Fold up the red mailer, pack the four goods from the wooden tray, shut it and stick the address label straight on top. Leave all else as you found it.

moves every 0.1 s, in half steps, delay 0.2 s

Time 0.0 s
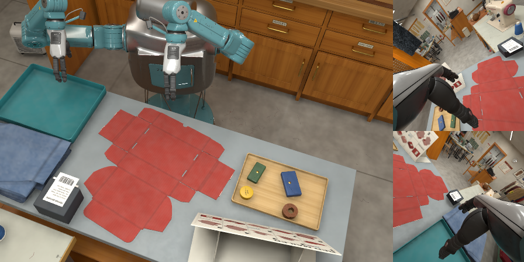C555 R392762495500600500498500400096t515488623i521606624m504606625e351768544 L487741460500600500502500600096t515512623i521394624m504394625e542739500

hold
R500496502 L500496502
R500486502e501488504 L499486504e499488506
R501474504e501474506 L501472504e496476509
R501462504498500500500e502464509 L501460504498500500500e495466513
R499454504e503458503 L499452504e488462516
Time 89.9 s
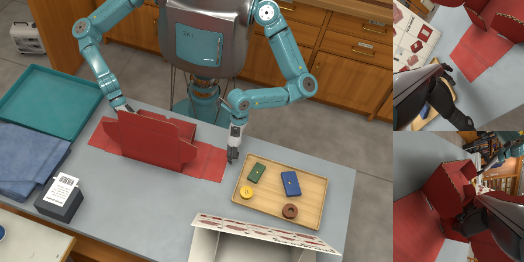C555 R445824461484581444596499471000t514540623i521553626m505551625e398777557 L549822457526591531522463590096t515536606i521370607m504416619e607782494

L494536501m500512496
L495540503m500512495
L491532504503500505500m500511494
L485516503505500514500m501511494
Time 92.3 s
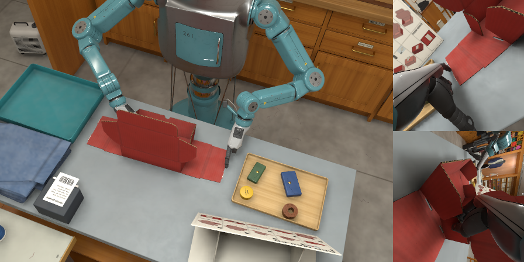C555 R445824461484581444596499471000t514540623i521553626m505551625e398777557 L546835459490598519532485594096t515536606i517367604m505463567e623784511

L496510499526502572500e500528541
L492500500519502548500e483540529
L487488503514504526500e483528512
L482470506507506512500
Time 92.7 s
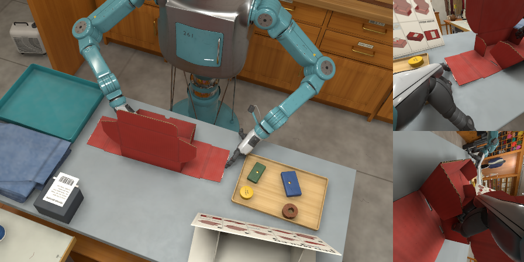C555 R445824461484581444596499471000t514540623i521553626m505551625e398777557 L545835459443574534539488591096t515536606i516366603m506460564e627786520

L480458506
L471452510501504502500
L469456509500502500500
L481474504
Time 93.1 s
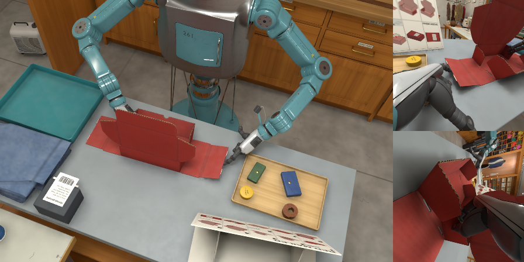C555 R445824461483581444596499471000t514540623i521553626m505551624e398777557 L542828460438568538541487590096t515536606i519369606m506460564e627785520

L492492500
hold
hold
Rt504526488m500494497 L481484493492494500500t500497504i502505504m500498526
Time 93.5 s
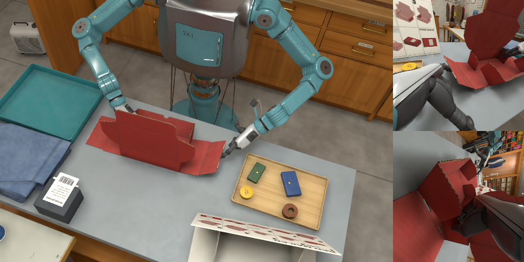C555 R445823461484581444596499471000t514540623i521553626m505551624e398777557 L539823461438569537540487591096t515536606i519369606m506460564e628785519

L464468487486486499500t500491508i502511509m499462559
L453460489480484497500t500488509i502512510m498434557
L451464497477484494500i501512509
L450468511473482492500i501512509
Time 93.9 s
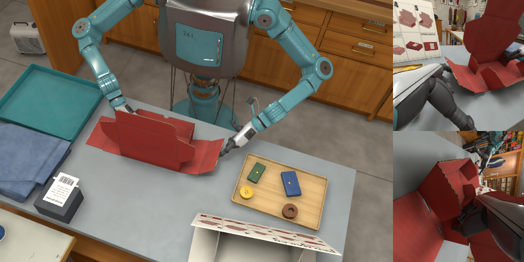C555 R445823461483581444596499471000t514540623i521553626m504551624e398777557 L534819459436571528534494594096t515532611i520376612m505448608e626786518

L450472521472480489500t500498502i501513508
L451482534469480491500t500499501i501511506
L453490542469480491500t500493504i501509504
L452496544469480491500t500490505
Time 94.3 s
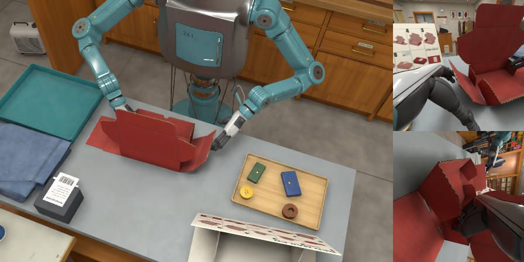C555 R445824461484581444596499471000t514540623i521553626m504551624e398777557 L524812462438578504521511597096t515524618i520389622m504396625e617797524

L450498537467482490500t500490505
L446502528468484488500t500493503
L442506521468486486500t500496501i501502501m500501500
L441510517472488481500t500493502i501505502m500503500
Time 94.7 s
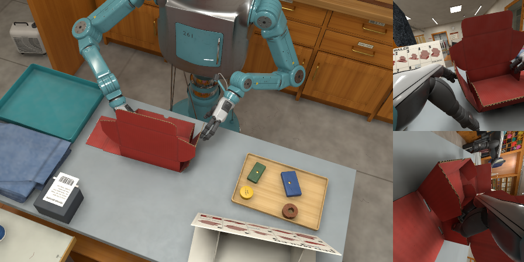C555 R445824461484581444596499471000t514540623i521553626m504551624e398777557 L515811469444579477508533594096t515514622i520394624m504395625e601810537

L444512511475492477500t500488503i501509503m500505501
L453512497482496481500t500500501i501501500m500499500
L463514483489500485500
L470514470495502488500i502497499e473502465
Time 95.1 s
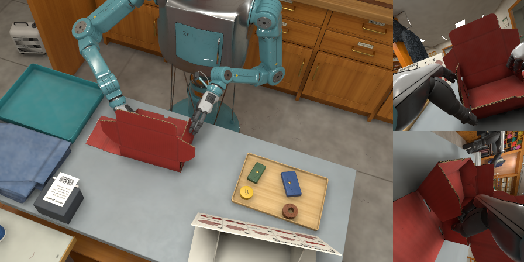C555 R445824461484581444596499471000t514540623i521553626m504551624e398777557 L504812471457579456506551586092t515505625i520398625m504399626e585815545

L471514464498502489500i502496499e482498444
L473514467505504487500i503496499e485494433
L473516475508504483500t501501500i502498500e485490433
L481514485507504487500t501496501i501504501m500502500
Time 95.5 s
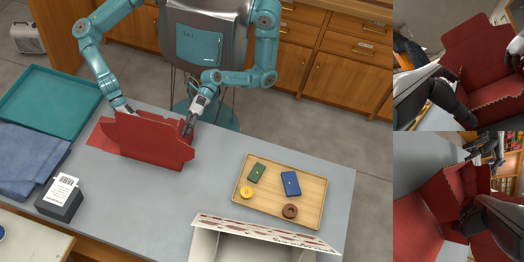C555 R445824461483581444596499471000t514540623i521553626m504551624e398777557 L498814465463580452509554583096t515511623i520396625m504395625e580815535

Lt501491503i501508503m500503501
Lt501489503i501508503m500504501
Li501506502m500504500
Lt500495502i501507502
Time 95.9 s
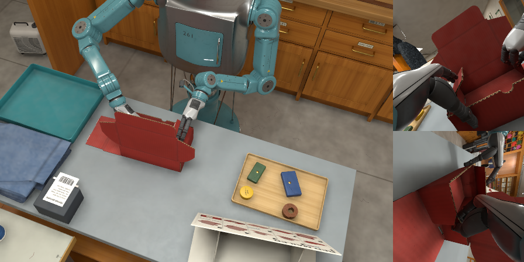C555 R445824461483581444596499471000t514540623i521553626m504551624e398777557 L495815463468583455514551585096t515509624i520396625m504397626e579814530

Lt500498501i501504501
Lt501500500i500502500m500499500
Lt501500500i500501500
L498506500505502497500t501501500
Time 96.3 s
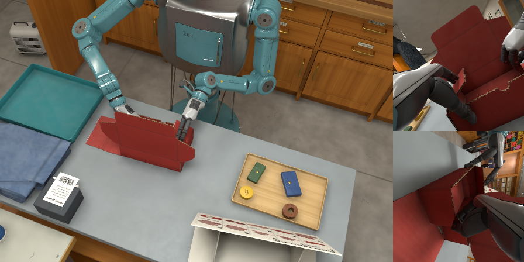C555 R445824461484581444596499471000t514540623i521553626m504551624e398777557 L495815463467583455514551585091t515507625i521400626m504401626e579814530

L491512496514504491500i501500500e492490463
Rt503526487m500495497 L481518491526504484500t500501500e480482438
L480520491532506479500t500502500i501496499m500496500e473474424
L481518493535508475500t500501500i501498499m500499500e467472431
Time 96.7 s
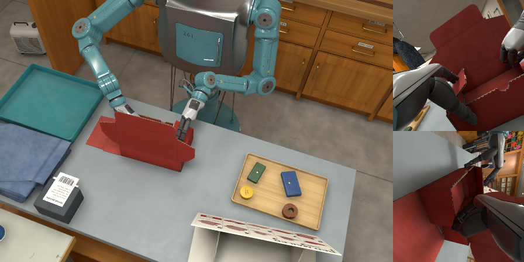C555 R445824461483581444596499471000t514540623i521553626m504551624e398777557 L494816463470587460517546587092t515508624i520401626m504400626e577812523

L490520491535506475500i500495498m501499500e462476446
L494522490535504475500t500502500i500497499
L498524491535502475500
L500526490533502473500
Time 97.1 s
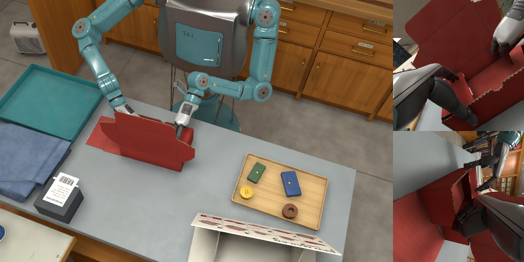C555 R445824461484581444596499471000t514540623i521553626m504551624e398777557 L491819462485597481526522594096t515510624i521398625m504395625e568807511

L496524493528500470500
L489522493522498466500m499502501
L496522489520498466500t501494502
L510518486520496468500t503492503
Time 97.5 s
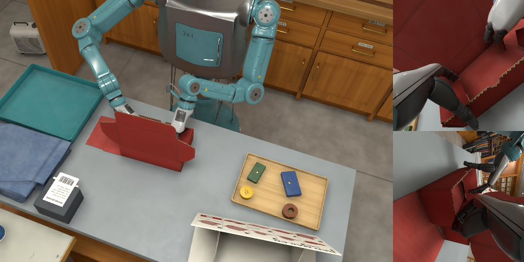C555 R445824461483581444596499471000t514540623i521553626m504551624e398777556 L491823462506600502529497596096t514516621i521396625m505394625e557802506

L511514486513496479500t504488505m498502501
Lt503489504
L503506495501498496500t503490503
L503506495t503491502
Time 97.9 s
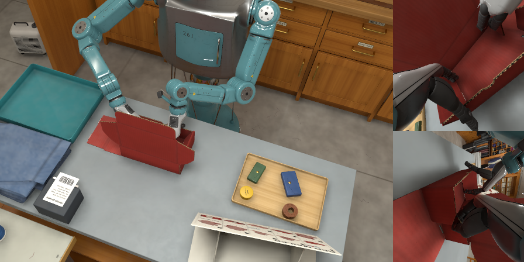C555 R445824461484581444596499471000t514540623i521553626m504551624e398778556 L492824461524596512526482595096t514514622i521396625m505395626e552798502

hold
Lt502496501
L503504497502500500500t501497501m499502500
L516498502502522499500t501498501
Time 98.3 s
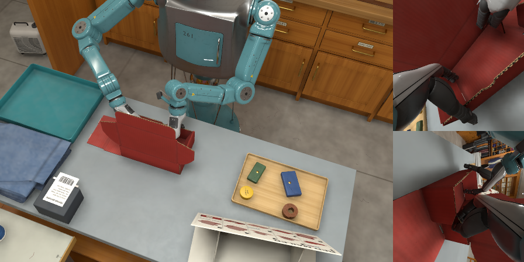C555 R445824461484581444596499471000t514540623i521553626m504551624e398777556 L493825461525596512526482595096t516507624i521396625m504395626e551798502

L534490506505548497500t500498501e567494471
L539490501507562497500t499501500e590476449
L535496492507566497500t498504499m499501500e582472456
L528502484502564499500e570480475
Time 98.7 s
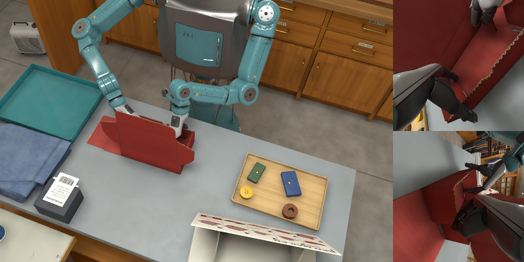C555 R445824461484581444596499471000t514540623i521553626m504551624e398777556 L497823462529596507547480586095t517506625i521396625m504396626e563796496

L527504480498564500500t499503499
L526506475494564501500m499500500e559492495
L525506473491564504500m499499500e558496499
Rt502526488i499479490 L523508471488564505500
